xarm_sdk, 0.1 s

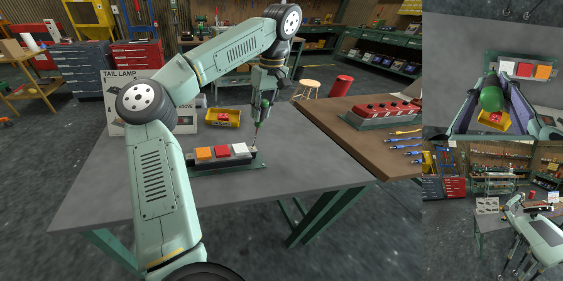R 690 -227 216, 0 -2 -100, -15 99 -2, 28. Base. Head -7 40. Camera 240 -10 495, 76 -9 -64, -11 -99 0
arm.set_servo_cartesian([689.9, -227.4, 216.3, -179.0, -0.1, -171.2])
arm.set_gripper_position(197)
base.move(0.0, 0.0, 0.0)
head.move(-6.6, 40.1)

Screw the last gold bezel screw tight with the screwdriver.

arm.set_servo_cartesian([690.3, -228.1, 216.3, -178.8, -0.3, -141.1])
arm.set_gripper_position(155)
